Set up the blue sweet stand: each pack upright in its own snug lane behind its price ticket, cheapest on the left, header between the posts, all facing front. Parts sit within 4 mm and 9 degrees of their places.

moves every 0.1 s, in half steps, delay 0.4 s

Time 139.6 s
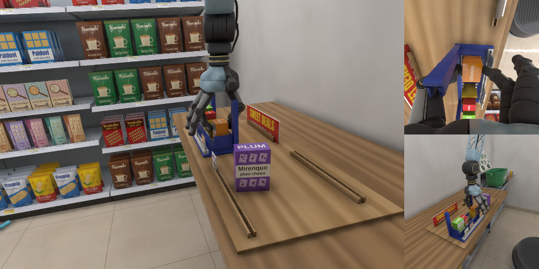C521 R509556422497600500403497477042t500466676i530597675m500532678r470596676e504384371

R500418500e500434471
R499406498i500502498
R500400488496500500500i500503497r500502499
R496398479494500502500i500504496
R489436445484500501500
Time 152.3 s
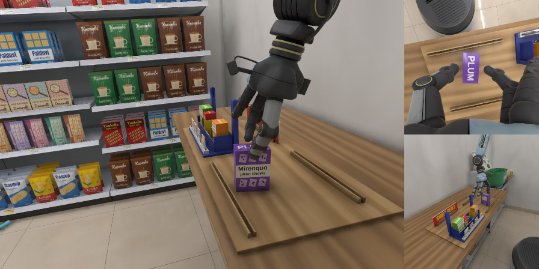C521 R524550367469595504503496600056t500459676i530622659m500538678r470625657e516377328

hold
Rt500502500i500503498m500498500
Rt500506500m500494500
Rt500509500m500491500
Rt500511500m500489500
Rt500506500m500494500
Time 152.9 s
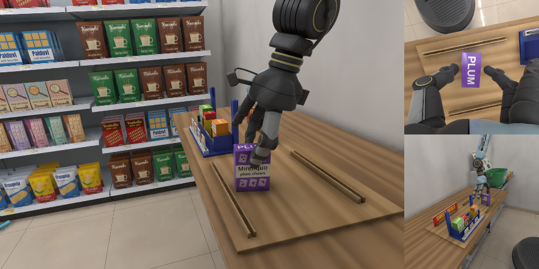C521 R524554367469595504503496600056t500459676i530622659m500538678r470625657e517382329

Rt500506500m500496500
Rt500503499i500499501m500495498r500499501
Rt500505498i500493506m500491497r500493506
R500496500t500505498m500490497
R498482501t500507498i500492506m500490497r500492506
R496462505500504500500i500492506r500492506
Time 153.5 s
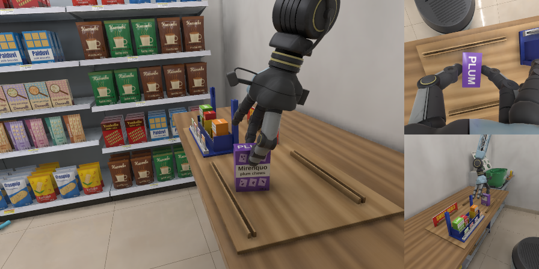C521 R524554367469595504503496600037t500468677i530624657m500529679r470625657e517381329

R488442518500512500500i500492506r500492506
R478430536500522500500i500492505r500492505
R469424563499536498500i500492505r500492505
R461426587499548498500i500492505r500492505
R455432603499556498500i500492505r500492505
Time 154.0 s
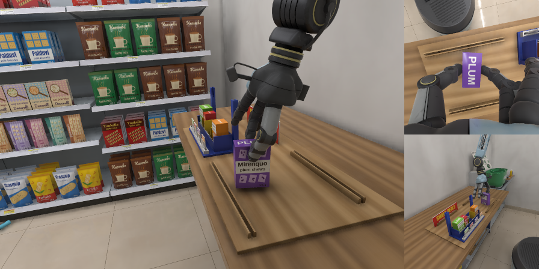C521 R524550367470595505503496600035t500469676i530615664m500528678r470615664e516378328

R453442609498562497500i500492504r500492505
R454452613498566497500
R457460618498566497500i500496502r500497501
R465470620499564498500i500496501
R474480622499562498500
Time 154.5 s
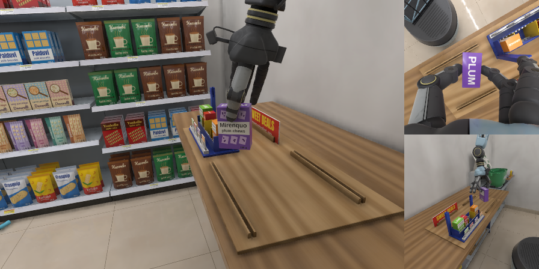C521 R515532385475596514538497593035t500469676i530603673m500528678r470603672e510359337

R484494620498558497500r500497501
R489504616496554498500
R494522597497544499500
R499534577499534498500
R502544544499520498500
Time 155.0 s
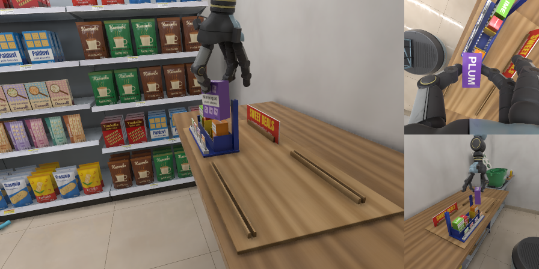C521 R506523416488597523583497556035t500469676i530594676m500528678r470597675e497348361

R500544522501510497500
R498532504
hold
hold
hold
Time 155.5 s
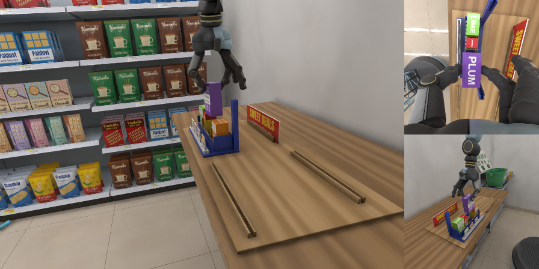C521 R505529439498597523597497523035t500469676i530594676m500528678r470595676e485354385

R500506500
R502512499501500502500
R502514499
R500512500
R496510505
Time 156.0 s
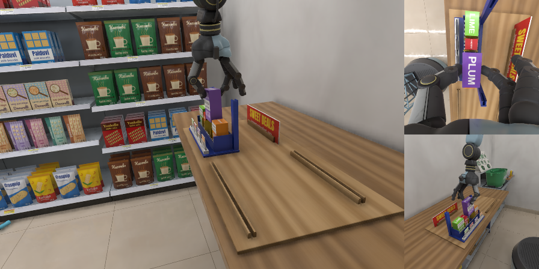C521 R505533440499597523598496521035t500469676i530594676m500528678r470595676e486358386

R497510509
R496512505503500498500
R497514495506500494500
R496518486509498492500
R493522485512498490500
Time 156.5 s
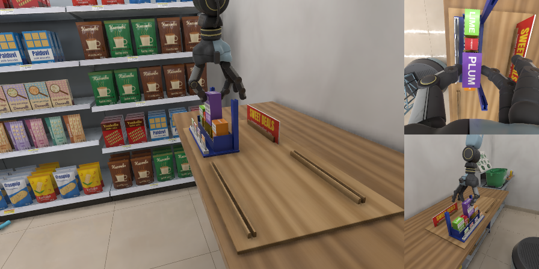C521 R505536440498597524598497521035t500469676i530594676m500528678r470595676e488361386

R490526485512500490500
R493522490510502489500
R494516494506500494500
R496510500
R496510498
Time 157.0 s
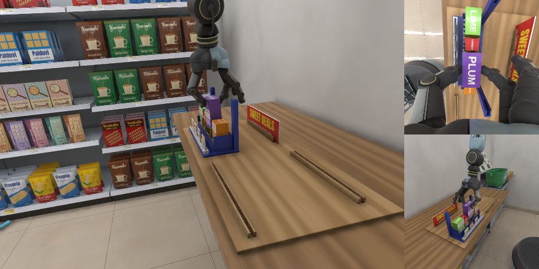C521 R504541439503596529597490522035t500469676i530594676m500528678r470595676e494366380

R495510496
R499512498500500504500
R507514503498500508500
R514518503497500514500
R515520505497500514500
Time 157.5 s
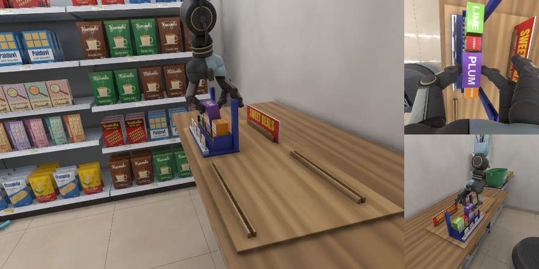C521 R503545438508594533597485521035t500469676i530594676m500528678r470595676e499372375

R513518501498500511500
R508514502498500508500
R506508501
R503506501
R499504498
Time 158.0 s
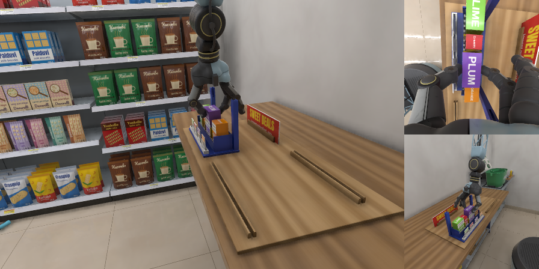C521 R504550438500595532597493521035t500469676i530594676m500527678r470594676e500376375

hold
hold
Rt500505499m500493499
Rt500502500m500498500
Rt500499500m500501500
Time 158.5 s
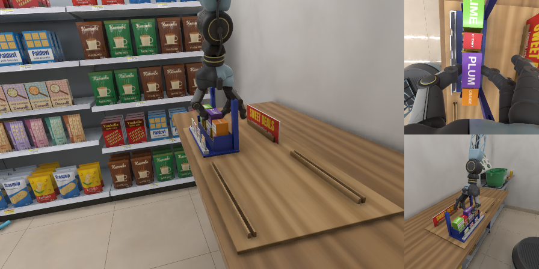C521 R505552438496595531598497521035t500469676i530594676m500527678r470594676e501379375

R500502500
Rt500499500
Rt500499500m500501500
Rt500497500i500504498m500503500r500504498
Rt500494500i500512494m500506500r500513494
Rt500496500i500516492m500504500r500517491
Ri500520488r500516490
R500496500r500514490
R500474500i500512491r500513490
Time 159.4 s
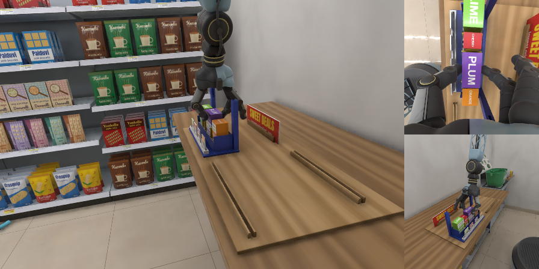C521 R505552438496595531598497521040t500467676i530595676m500530678r470595676e501379375

R500446500499502498500i500508494r500509492
R503420505494508494500i500506495r500505495
R508408512492516488500
R512410523494528473500r500502499
R516416525499536458500i500501499e394412583
